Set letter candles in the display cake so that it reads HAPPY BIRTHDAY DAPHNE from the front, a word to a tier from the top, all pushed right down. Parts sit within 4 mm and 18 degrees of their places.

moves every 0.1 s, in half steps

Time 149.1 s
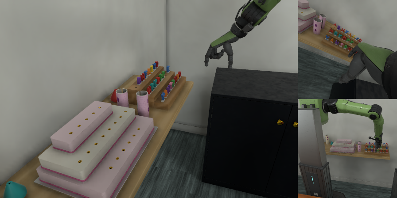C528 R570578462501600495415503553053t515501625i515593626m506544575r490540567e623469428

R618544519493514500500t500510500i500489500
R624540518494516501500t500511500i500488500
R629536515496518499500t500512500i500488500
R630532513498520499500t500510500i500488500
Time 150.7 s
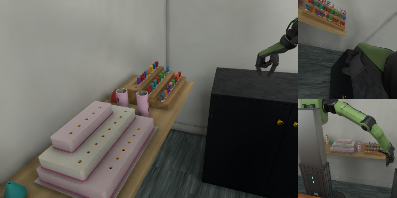C528 R618591469500600492430506571010t515529624i515564625m506544574r490540566e636486412

R494500501 B500500543
B500500553
B500500562
B500500569
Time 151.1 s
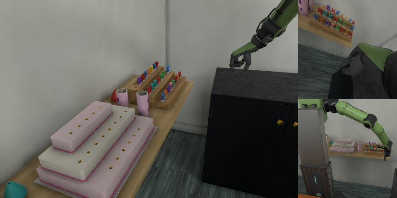C528 R590591474502600493419506558010t515529624i516564625m506544574r490540566e619486420

R498498499 B500500573
B500500575
R498500499 B500500576
B500500574
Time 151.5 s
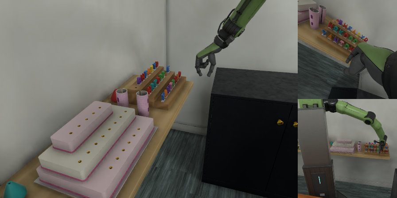C528 R552591474503600493408506538010t515529624i516564625m506544574r490540566e594485428

B500500570
B500500562
B500500554
R502500501 B500500545
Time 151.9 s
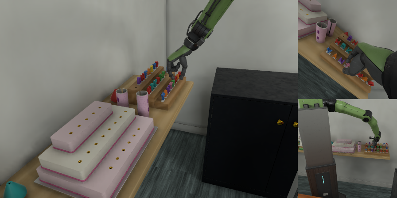C528 R525591468505600494403506523010t515529624i516564625m506544574r490540566e570486429

B500500533
R502500501 B500500521
hold
R504500501
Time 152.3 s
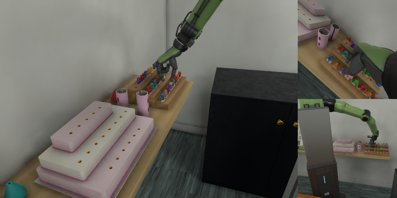C528 R514591464505600494401506516010t515529624i516564625m506544574r490540566e562486429

hold
hold
hold
hold
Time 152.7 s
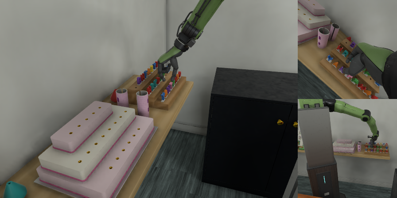C528 R515591464505600494401506516010t515529624i516564625m506544574r490540566e562486429

hold
hold
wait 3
R500506500502504501500
R500514500502510501500
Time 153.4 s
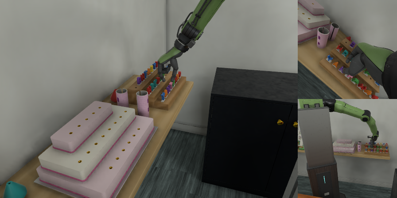C528 R515592464504600495402505518010t515529624i516564625m506544574r490540566e563486429

R500520500504516501500
R498528499506520502500
R498532499507520505500
R500532500507518505500
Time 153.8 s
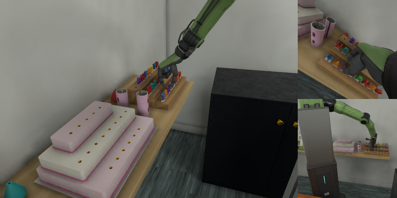C528 R515598464502600498405502532010t515529624i516564625m506544574r490540566e565492426

R500530500505514503500
R501524498505510503500
R500514500
R500504500502502501500
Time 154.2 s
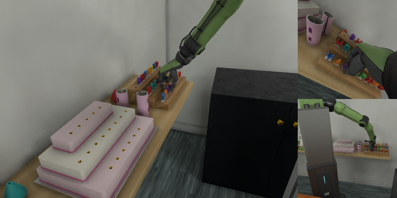C528 R515603464500600500407500538010t515529624i516564625m506544574r490540566e566498423

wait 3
R500500500500500500500
R498498499
hold
hold
R501500498
hold
Rt500505500i500497500
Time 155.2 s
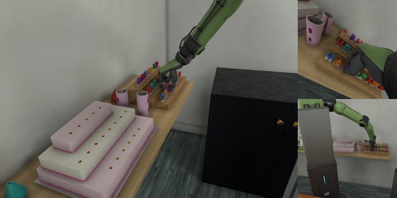C528 R515603464500600500407500538010t515529624i516564625m506544574r490540566e566498423

Rt500506500i500496500
Rt500506500i500496500
Rt500505500i500495500
Rt500505500i500495500
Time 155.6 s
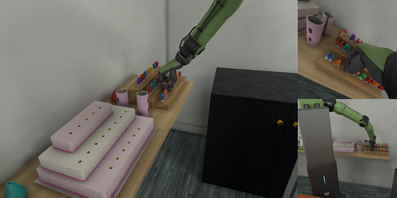C528 R515603464500600500407500538001t515535625i516560625m506544574r490540566e566498423

Rt500505500i501495500
Rt500503499i500497499
Rt501507497i501493497m500500497r500500497
R500498500
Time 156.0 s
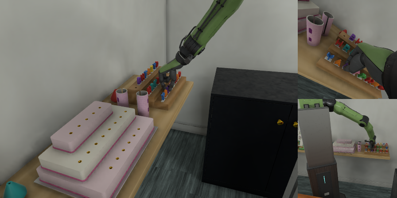C528 R515603464500600500407500538000t515536625i516558626m506544573r490540565e566498423

R499486502498496499500t501509497i501492497m500500497r500500497
R498468503495490497500i501492498m500500497r500500497
R498446503492476494500m500500497
R494432498486462492500m500500497r500500497
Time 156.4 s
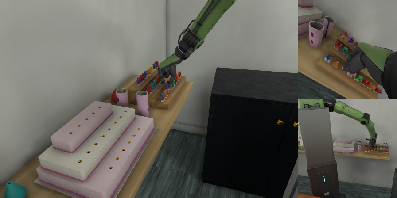C528 R515598465502600498405502532000t515537624i516557625m506544570r490540561e564490427

R480428469476454496500
R467432435467450499500m500500497r500501498
R457456404464462502500
R454484380469478503500
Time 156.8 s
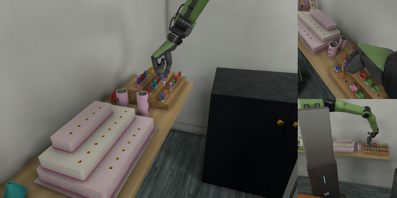C528 R508583452508597478400507495000t515537624i516557626m506544566r490541559e556478432

R457500373476488503500m500500498r500501499
R457506373483492503500
R456508379493498503500
R455508390504504501500
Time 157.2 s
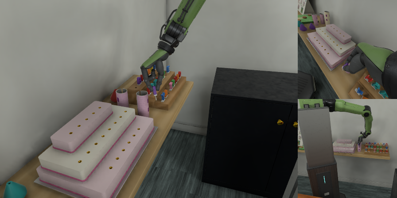C528 R499584424508594466401505488000t515537624i516557626m506544564r490542558e554477432

R456508406515508503500
R460502418520512507500
R464496426523518506500
R468486431524524507500
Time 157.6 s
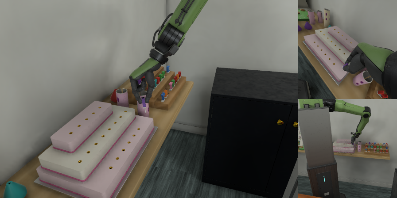C528 R490585405503598479400502498000t515537624i516557626m506544564r490542558e556480431

R469472432525530506500
R471460433525536506500
R474450436521540505500
R480444442516540501500
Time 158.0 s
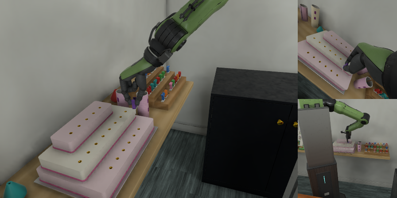C528 R484577391496600497403496524000t515537624i516557626m506544564r490542558e565495424

R486450454511534498500
R490462469505524496500
R495482487501514498500
R500496497
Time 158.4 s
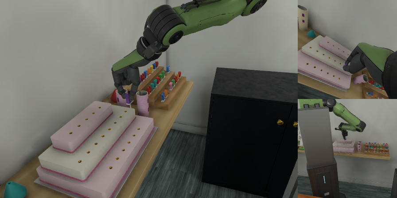C528 R482568384496600502409496541000t515537624i516557626m506544564r490542558e567509415

hold
hold
R500500500
hold
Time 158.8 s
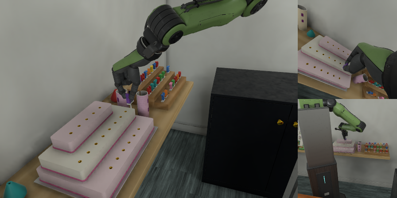C528 R482568384497600502409496542000t515537624i516557626m506544564r490542558e567510415

R500510500e500512500
R500526500e500528500
R500542500e501542498
R500548500e502548497
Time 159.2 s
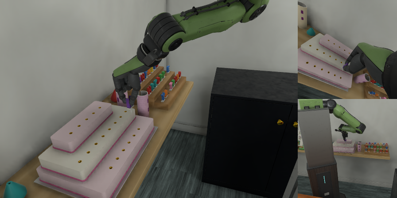C528 R482574384497600502409496542000t515537624i516557626m506544564r490542558e567515414

R501546498e501548498
R501536498e499540502
R501522498e499524502
hold
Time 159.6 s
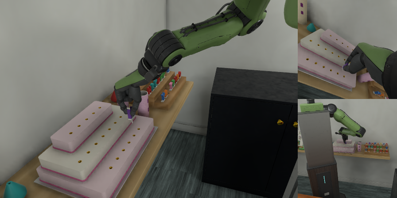C528 R482582384497600502409496542000t515537624i516557626m506544564r490542558e567523415

hold
R500500500
hold
hold
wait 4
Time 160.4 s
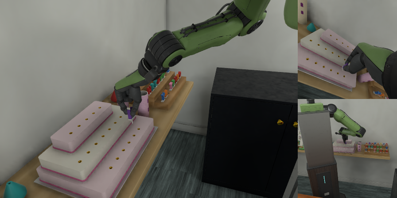C528 R482582384497600502409496542000t515537624i516557626m506544564r490542558e567523415

Rt502508498
R500510500501500498500
R500530500500498497500
R500542500498498496500
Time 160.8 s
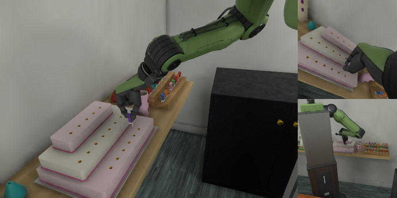C528 R482586384498600502409498541000t516537625i516557626m506544564r490542558e568525413

R500542500497498498500
R500534500497498498500
R500526500498498499500
R500522500498498499500
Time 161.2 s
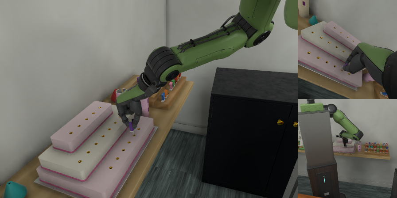C528 R482593384500600500408500540000t516537625i516557626m506544564r490542558e570530408

R500520500500496500500
R500520500
R500520500500498500500
R500518500
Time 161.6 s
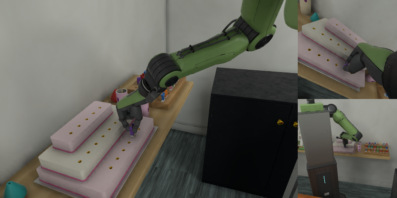C528 R482598384501600500408501538000t516537625i516557626m506544564r490542558e571532405

R500510500500500500500
R500502500
hold
hold
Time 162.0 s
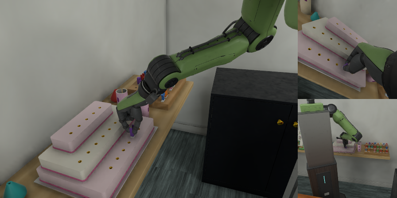C528 R482598384501600499408501538000t516537625i516557626m506544564r490542558e571532405

hold
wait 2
R502502501
hold
hold
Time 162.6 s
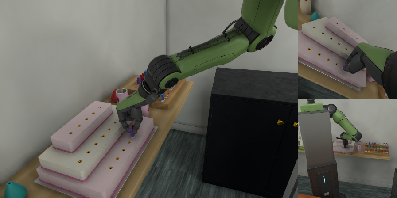C528 R482598384501600499407501538000t516537625i516557626m506544564r490542558e571532405

R500500500t500507498i501493498
Rt500502499i500497499
Rt500499500i500501500
Rt501498500i500502500
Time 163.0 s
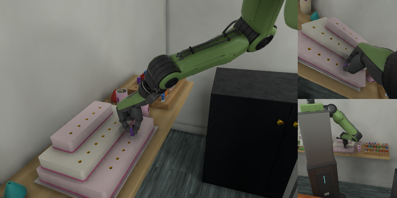C528 R482598384501600499408501538001t515535625i516558626m506544564r490542558e571532405

Rt501497500i500504500
Rt500496500i499504500
Rt499495500i499506500m500500502r500499503
Rm500497504r500499505
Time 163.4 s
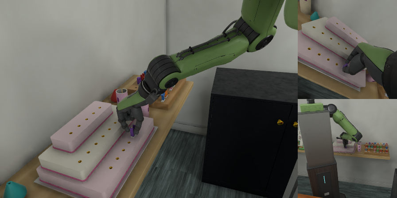C528 R482598384501600499408501538007t516531625i515562626m506544565r490541558e571532405

R500494500m500499507r500499506
R500484500r500499505e500484500
R500472500m500501504e501472498
R501468498e500468497
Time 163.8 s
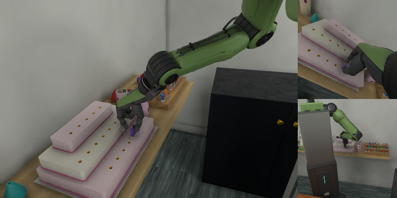C528 R482596384501600500408501538010t515529625i515566626m507543571r490540565e571529405

R501478498i500499500m500500502e501476498
Rm500500502r500500501e501490498
hold
hold
